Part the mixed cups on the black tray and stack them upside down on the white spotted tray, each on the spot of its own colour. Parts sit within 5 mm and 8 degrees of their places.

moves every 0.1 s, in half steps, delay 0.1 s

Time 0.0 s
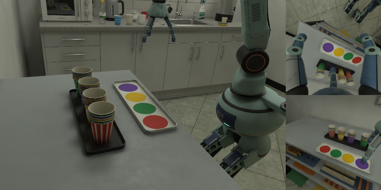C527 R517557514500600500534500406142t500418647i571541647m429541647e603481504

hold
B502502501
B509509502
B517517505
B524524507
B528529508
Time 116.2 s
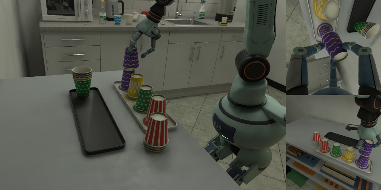C527 R496570495460591503409460509054t500465646i530518646m470517646e601479476

R499504507
hold
Rm505500500
hold
R499506498
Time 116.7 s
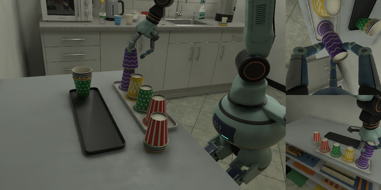C527 R495571497460591504409459511054t500465646i530518646m470517646e599479476

R501526493
R501548493501500502500i496499500
R500564496m504500499
R500570496501500502500
R501562497
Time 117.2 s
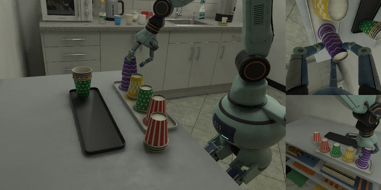C527 R495582496459591505410459511054t500465646i530518647m470518647e596480477

R500550500
R500536500m504499499
R500524500t500493500i502503499m498503499
Ri503504499m497503499
Ri504504499m497503499
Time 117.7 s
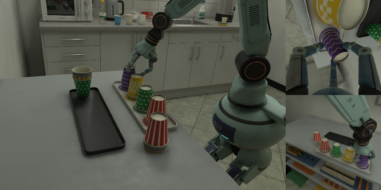C527 R495593496458591505410458511059t500462646i532519647m468520647e590482478

Rm497502499
Ri503501500m498500500
Ri502500501
Rm499499501
hold
Ri500499500
R500494500500498500500
R501474497500494500500
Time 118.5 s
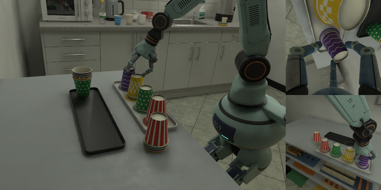C527 R495593496459591505410458511068t500458646i536522647m464521647e589482478

R503452488501490497500
R512436464501484497500
R518438439501478497500t500498501i501501500m499501500
R524460417500478496500
R527484404500478496500
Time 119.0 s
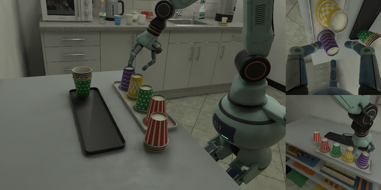C527 R497582490459591502409459501068t500458646i537521647m464521647e598480476

R527496400499476498500m499500500
R529500399499476498500m499500500
R529502399499476498500
R530504396497476497500
R530502396497478497500
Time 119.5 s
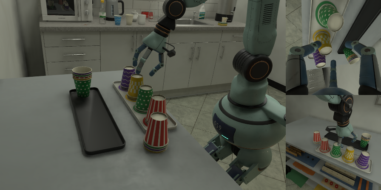C527 R505578461462592493410461480070t500456647i537522647m463521647e605478476

R530502396497478499500
R528502397497476499500
R528502397497476499500
R528502397498476501500
R530502396498476501500
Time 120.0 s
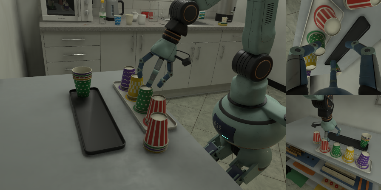C527 R512578436465593486415462463071t500456647i537522647m463522647e604479476

R530502396496476500500
R528504397496476500500
R526510402496478502500
R523516415496480502500
R517524442498484501500
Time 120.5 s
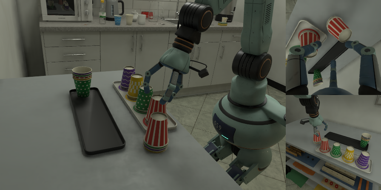C527 R519579408468592478425461446071t500456647i537522647m463522647e598480471

R509526467498490501500
R502516486
R501506497
hold
hold
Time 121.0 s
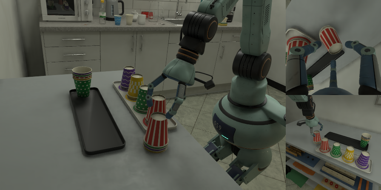C527 R522584397469591474431460440071t500456647i537522647m463522647e594482467

R499520503
R499540503t500506500i496497500m504498500
R501542502
R501532502t500506500i496497500m504498500
R501516502t500505500i495497500m504498500
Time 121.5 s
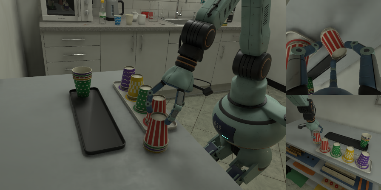C527 R522590397469591473431459440064t500460647i535520647m465520647e592483465

Rt500504499i496498499m503498499
R502502499t500504499i495497499m505497499
Rt500504499i494497499m506497499
Rt500499500i498499500m503499500
R500500500i498500500
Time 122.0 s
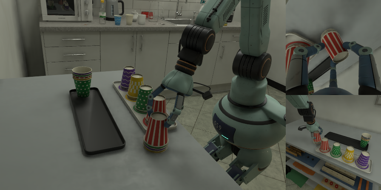C527 R522592397469591473431459440055t500467646i532518647m467518646e591483464

Rm504499500
R500496500
R500478500
R500454500i497499499m505499500
R500426500500504500500i496499499
R501404502500508500500
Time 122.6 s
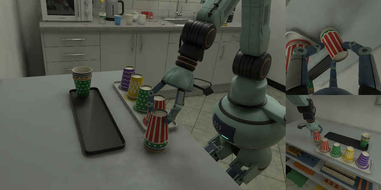C527 R522588397469591473431459440056t500465646i532518647m468518647e593482466

R502404523500512500500m505499499
R503418549500514500500i495500499
R504454577502514499500
R506488596502514499500
R504508599500514500500i495499499
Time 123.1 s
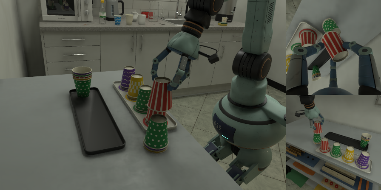C527 R523566407467591477425459447055t500465646i532518647m469517647e605478477

R505514592500512500500i494499499
R503512573502510499500
R502508548502506499500
R501504522
Rm505499498
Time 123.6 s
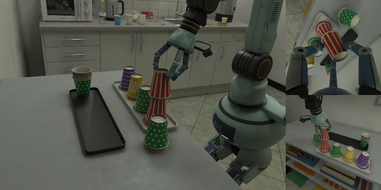C527 R524568429465591479421459455055t500465646i531518647m469517647e616477483

hold
hold
Rm505500499
R500504500
R500520500
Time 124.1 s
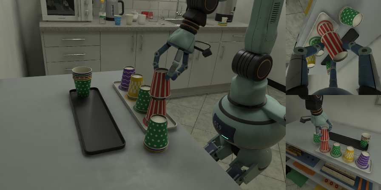C527 R524568429465591480420459455054t500465646i531518647m470517646e616477483

R501542497499500503500i494499499
R501562497498500505500
R501572497499500507500
R501566497
R500554500
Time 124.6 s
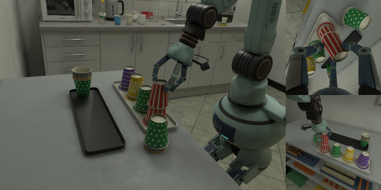C527 R524581429462590479422457455054t500465646i530517647m470518646e612477480

R499540503i495500500
R501528502t500495500i500502500m500503500
R500514500t500493500i502503500m498504500
Ri503503499m497504500
R500502500i502503499m497502500
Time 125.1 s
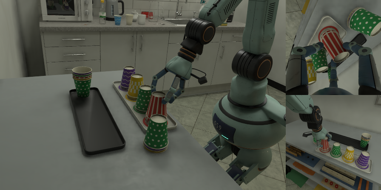C527 R524591429461590479422456455060t500461646i532519647m468520646e606478477

Ri503502499m497501500
Ri503500500m498499500
Rm498499500
hold
hold
R499478498500496500500
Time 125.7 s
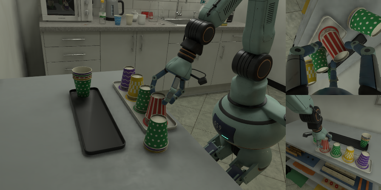C527 R524591429461590479422456455067t500458646i536521646m464521646e606478477

R499456494501494497500
R499438474501490497500
R496438449501486497500t500499500i502501500m499501500
R494470424501486497500
R493508407501486497500
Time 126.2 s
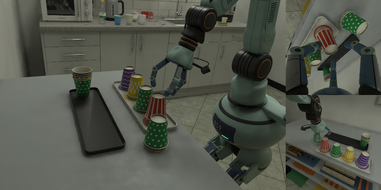C527 R524579423464591477425458449068t500458646i536521646m464521646e609478479

R493530402501486497500
R494534410499486498500m499500500
R496526434497490499500
R497516455497494499500
R499508478498496501500
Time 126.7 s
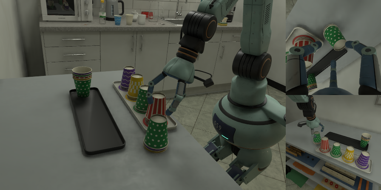C527 R522585400469592474430460441070t500457646i538522646m463522646e595481468

hold
hold
R500500500
R500504500
R500522500
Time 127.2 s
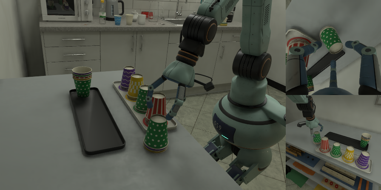C527 R522586397469591473431459440070t500457646i538522646m463521646e594482467

R500538500t500505500i496498500m504498500
R500540500
R500532500i496498500m504498500
R501518502t500504500i496498500m504498500
Ri496498500m504498500
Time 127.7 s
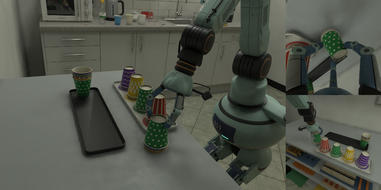C527 R522594397469591473431459440062t500462646i535520646m466520646e591483464

R500500500
Rt500502499i497498499m503498499
R500496500i497498499m503498499
R500478500t500501500
R500452500
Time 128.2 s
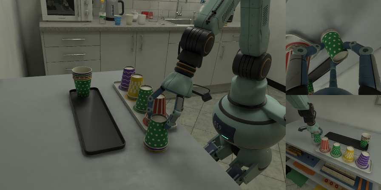C527 R522594397469591473431459440056t500466646i533518646m467518646e591483464

R502424499502506499500
R501404502501514497500
R497400521499518498500
R493414547500518500500
R488444576502518499500
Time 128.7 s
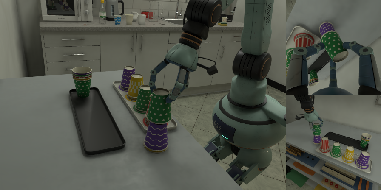C527 R522571400467591476425460447056t500466646i533518646m468517646e599480471

R486474594502518499500
R484492604502520499500
R484498609501520502500
R482500609501520502500
R483502607502518499500
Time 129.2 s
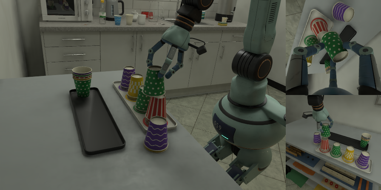C527 R518565427464591482417459461056t500466646i532518646m468517646e611477480

R483508602502518499500
R485514593503518501500
R489524569503514501500
R493528538501510502500
R497520517
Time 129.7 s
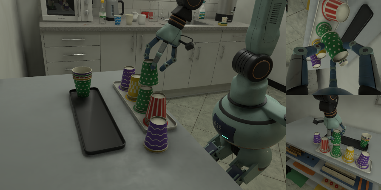C527 R515569450462591488413460473056t500466646i532518646m468517646e617477479

Rt500502500i495498500m505499500
hold
hold
Rt500498500i499501500m501501500
R497508499i498501500
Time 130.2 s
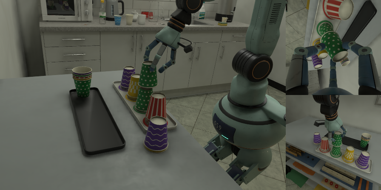C527 R514570452461591488412459474053t500467646i532517647m469517647e617477479

R499528498501500502500m502501500
R498550496499500503500i498501500m502501500
R499568498498500505500
R500572500498500505500i497500500m503500500
R502564499
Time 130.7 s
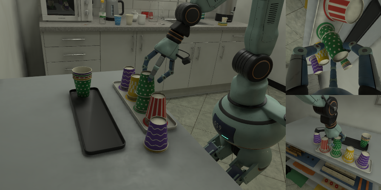C527 R514580451459590488413457475056t500465646i532518647m468518647e612477478

R502550499
R500534500m503499499
R501520502t500493500i503503499m497503499
R501510502i504504499m496504499
Ri504504499m496504499
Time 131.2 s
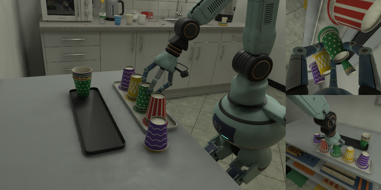C527 R514592451458590488414456475060t500462646i533520647m467519647e605478476

Ri503501500m497501500
hold
hold
R501476497500496500500
R501450493501490497500
R504430474501486497500
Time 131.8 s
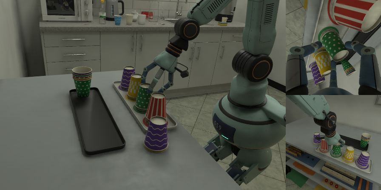C527 R514591451458590487414456474068t500458646i536521646m463521646e606478476

R507424448501482497500t500498500i501500500m499500500
R512446420501482497500
R516476400501480497500
R516496390501480497500
R517504389499480498500
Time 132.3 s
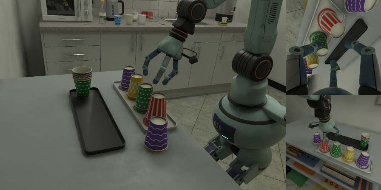C527 R516576438462591483418458462070t500457646i537521646m463521646e610478479

R517508389499480498500
R517512389499480498500
R514526397497480499500
R513542413497480499500
R508548446498484501500
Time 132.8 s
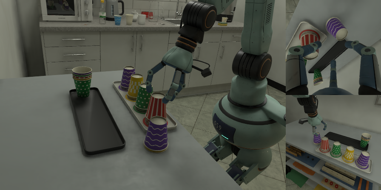C527 R521578408467592478426460447070t500456646i537521646m463521646e599480472

R504544474498490501500
R501528493
hold
hold
hold
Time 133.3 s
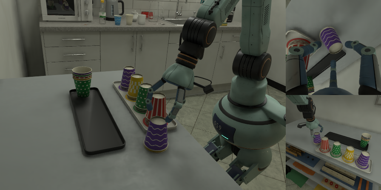C527 R522588397469591474431459440070t500456646i537521646m463521646e593482466

R501520502
R501540502t500505500i496498500m504498500
R501544502
R501532502i496498500m504498500
R502518499t500504500i496498500m504498500
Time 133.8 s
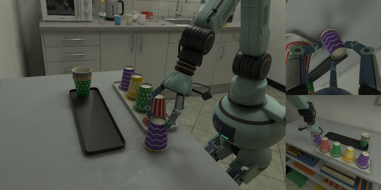C527 R522594398469591474431459440064t500460646i535520646m465520646e591483464

Rt500501500i498499500m502499500
Rt500503500i496498499m504498499
hold
Rt500503500i495497499m505497499
hold
R500496500
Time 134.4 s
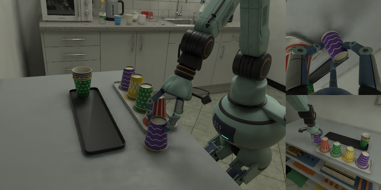C527 R523596398469591473431459440057t500464646i532518646m467518646e590484463

R501476502
R500452500
R499422498499506498500
R500402500501514497500
R496398515501520497500
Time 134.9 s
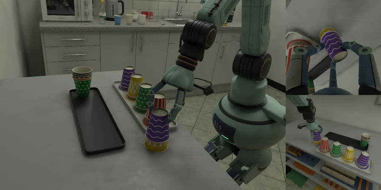C527 R523589398469591474431459440055t500466646i532517646m468517646e594482467

R490408535501522497500t500499501i499501501m502501501
R481436564501522497500
R474466589502522499500i498501500
R471488601502522499500
R469500602502522499500i497500500m503500500
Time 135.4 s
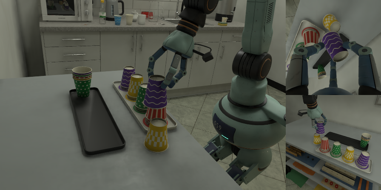C527 R519566411467592481419461456056t500465647i532518647m468518647e603479476

R468506603502522499500i497500500
R468506604502522499500m503500499
R470504604503522501500i496500499m503500499
R470504604503522501500
R468508604503522501500m503499499
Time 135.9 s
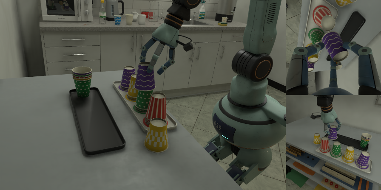C527 R511566439464593488412462473056t500465647i532518647m468518647e610478478

R468508604503522501500i496499499m504499499
R470506604503522501500
R468506604503522501500
R468506604503524503500m504499499
R468506604502524504500
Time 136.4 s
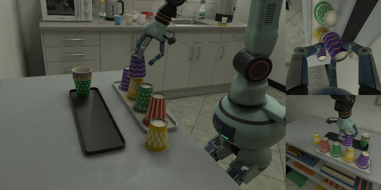C527 R504568465462593495408462489055t500465647i531518647m469518647e608478476

R469506602502522504500i496499499m505499499
R471506595502520504500
R477504574503516501500
R485504549503510501500
R492502526
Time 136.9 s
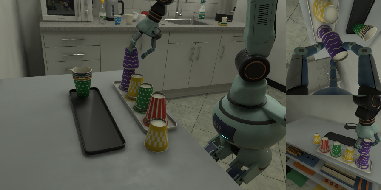C527 R496569493460592503409460508055t500465647i531518647m469518647e601479476

R497500508501502502500
Ri496499499
hold
R500504500
R500522500i496499499
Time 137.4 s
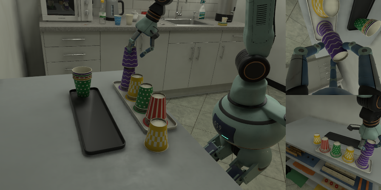C527 R495569496460591504409459510055t500465647i531518646m469518647e600479476

R501544497501500502500
R499564498
R499572498501500502500
R498564501m505500499
R500554500
